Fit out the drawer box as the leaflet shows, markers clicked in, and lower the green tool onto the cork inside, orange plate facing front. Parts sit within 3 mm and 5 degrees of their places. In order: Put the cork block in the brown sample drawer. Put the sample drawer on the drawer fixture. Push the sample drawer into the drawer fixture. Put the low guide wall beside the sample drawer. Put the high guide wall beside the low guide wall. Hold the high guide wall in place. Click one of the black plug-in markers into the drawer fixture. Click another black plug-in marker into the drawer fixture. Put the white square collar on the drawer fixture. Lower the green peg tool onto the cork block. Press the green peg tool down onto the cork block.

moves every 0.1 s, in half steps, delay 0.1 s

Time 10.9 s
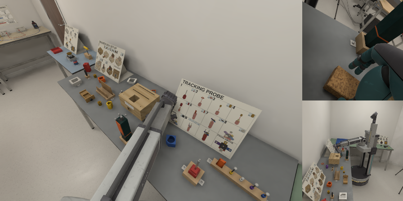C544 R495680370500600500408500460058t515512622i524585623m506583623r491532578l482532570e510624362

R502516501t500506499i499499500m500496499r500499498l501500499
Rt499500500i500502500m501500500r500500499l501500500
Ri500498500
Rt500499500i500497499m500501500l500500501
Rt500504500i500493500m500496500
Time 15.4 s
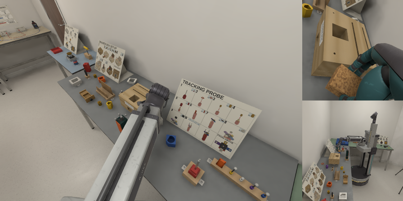C544 R493642384499600500478500597041t514518622i523574623m506574623r492529565l483531556e496594334

R492470528500532500500
R494472525501528498500
R494478520501524498500
R497482517500518500500
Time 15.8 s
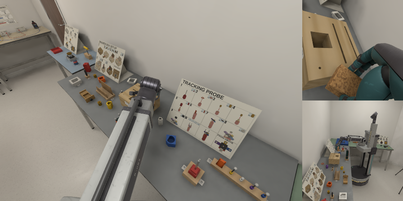C544 R491636390499600500502500600041t514518622i523574623m506574623r492529565l483531556e489588338

R498490511
R501496506500502500500
hold
R503500499
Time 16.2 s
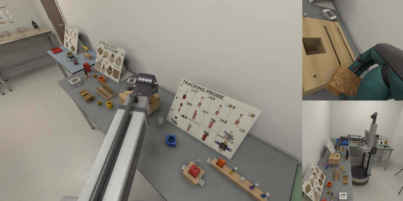C544 R491633392500600500510500599041t514518622i523574623m506574623r492529565l483531556e486586340

hold
hold
B500501500
B499506500
B499513500
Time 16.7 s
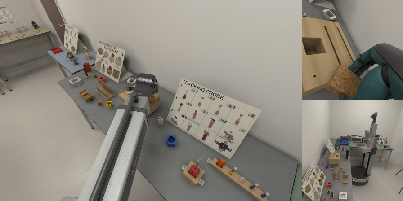C544 R490633392500600500510500599041t514518622i523574623m506574623r492529565l483531556e486586340

B498520500
B497527500
B497533500
B496539500
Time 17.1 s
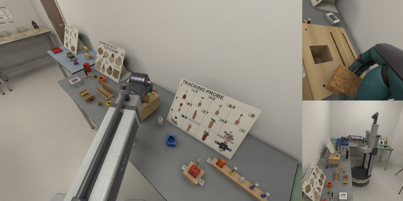C544 R481633395499600500510500600041t514518622i523574623m506574623r492529565l483531556e479586342

B496545499
B495550499
B495553500
B494557500
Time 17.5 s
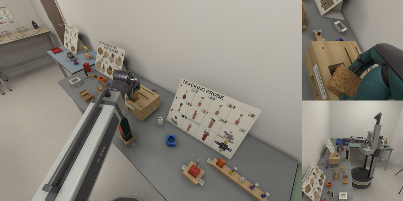C544 R463633401500600500510500599041t514518622i523574623m506574623r492529565l483531556e461586348

B494560499
Rt504528492 B494562499
B494563500
B494563500
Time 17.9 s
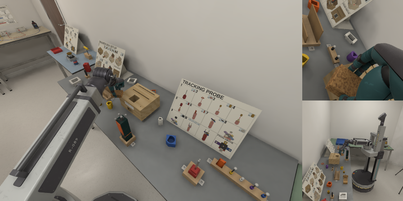C544 R438633409500600500510500599041t514518622i523574623m506574623r492529565l483531556e437586356

B494562500
B494561499
B494559499
B495556500
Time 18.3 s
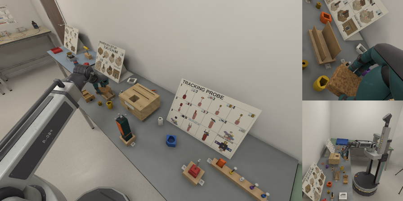C544 R413633418500600500510500599041t515518622i523574623m506574623r492529565l483531556e412586365

B495552500
B495548500
B496543500
B497538499
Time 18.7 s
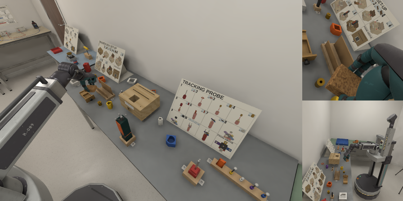C544 R393633425500600500510500599041t515518622i523574623m506574623r492529565l483531556e391586372

B497532499
B497525500
B498518500
Rt502528492 B499511500
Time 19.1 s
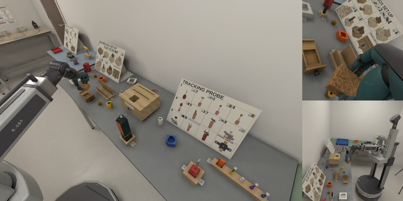C544 R381633429500600500511500599041t515518622i523574623m506574623r492529565l483531556e377586376

hold
hold
R501502503
R493514512500508500500
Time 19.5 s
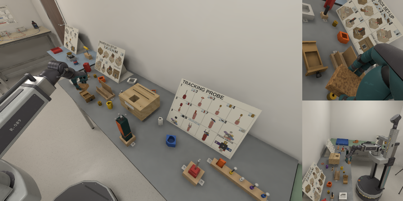C544 R379633429500600500511500599041t515518622i523574623m506574623r492529565l483531556e375586377

R484528525500514500500
R478540535500520500500
R473550542500526500500
R467556548500530500500
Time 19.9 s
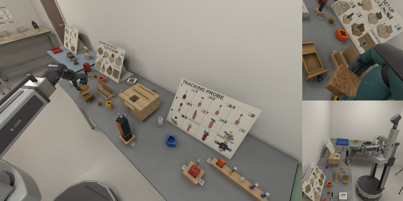C544 R375640435500600500522500598041t515518622i523574623m506574623r492529565l483531556e370591382

R463562555500534500500
R462564556500534500500
R462564556500534500500
R464562553501532498500
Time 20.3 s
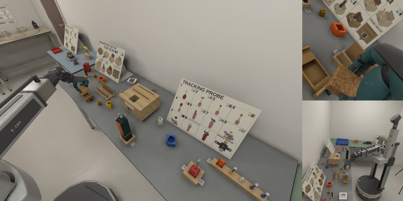C544 R367653446499600500545501589041t515518622i523574623m506574623r492529565l483531556e359601393

R466558550501530498500
R470550543500528500500
R475542536500524500500
R479534529500518500500
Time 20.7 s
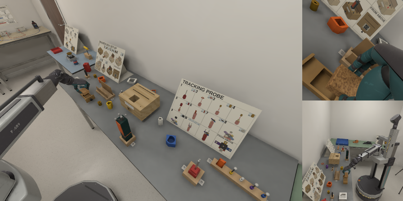C544 R359665457500600500563500577041t515518622i523574623m506574623r492529565l483531556e347611407

R485528524500514500500
R491516514500508500500
R500504504
hold
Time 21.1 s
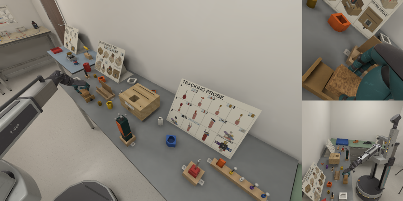C544 R356670461500600500570500571041t515518622i523574623m506574623r492529565l483531556e342617413

hold
R508514498502498501500
R513530499503498502500
R511532498502498501500
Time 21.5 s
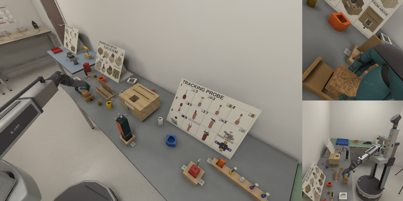C544 R357672460500600501569500572041t515518622i523574623m506574623r492529565l483531556e342618413

R506524499
R502516501
R500514500
R500512500
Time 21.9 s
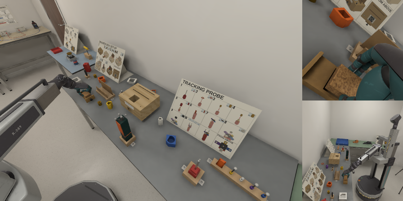C544 R358677460500600501569499572041t515518622i523574623m506574623r492529565l483531556e343622412

R503510499
R503506499
hold
R502500501
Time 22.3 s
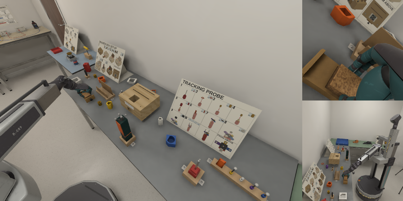C544 R358679460500600501569499573041t515518622i523574623m506574623r492529565l483531556e343624412

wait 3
Rt501514497i499491499m500493498r500500499
Rt501500500i501500500m501500500r501500500l501500500
Rt500499500i500501500m500501500r499500500l499500500
Rr499500500l499500500
Rt499500500i499501500m499501500r499500500l500500501
Ri500501500m500501500l501500500
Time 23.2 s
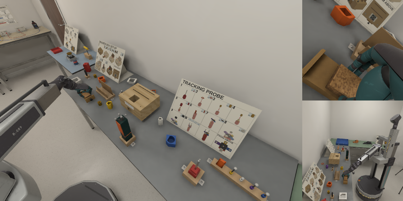C544 R358679460500600501569500572046t515515622i524576623m506576623r492529565l482531556e343624412

Rt500496500i500505500m500505500l501500501
Rt501493500i500509500m500508500r500500503l500500506
Rt501492500i500510500m500510500l500500509
Rt501495500r500502509l499501510
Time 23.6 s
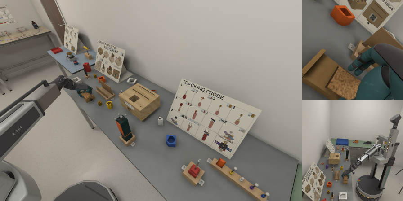C544 R358679460500600501569500572057t515510622i523582623m506582623r492529567l483531559e343624412

Rt500499500l500501506
Rr499502506l500501504
Rl500501502
Rr500501503l500501502
Rl500501502
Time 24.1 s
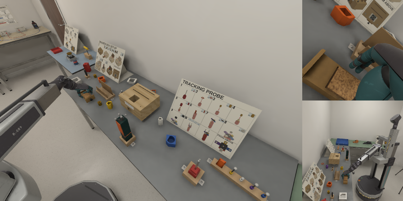C544 R358679460500600501569500572064t515508622i524587623m506587623r491531577l482532567e343624412

hold
Rl500500503
R503502499502500504500t500498500i500502500m500502500
R503508495508500510500
R504514493513500513500
R506516494515500514500
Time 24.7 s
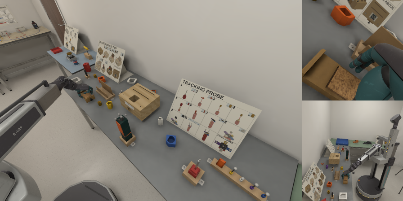C544 R358680460496600503569500573067t515507622i524588623m506588623r492532578l482532570e345625411

R506516494515500514500
R506514494511500512500
R502508497506500509500
hold
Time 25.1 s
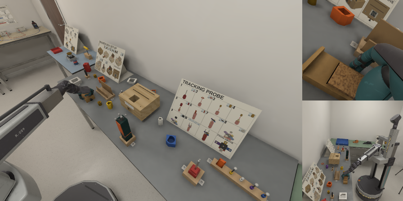C544 R358683459487598513569499573068t515506622i524589623m506589623r492532578l482532571e349629405

hold
Rt500502500m500498500
Rt500505500i500497500m500495500
Rt500509500i500493500m500491500
Rt500511500i500490500m500489500
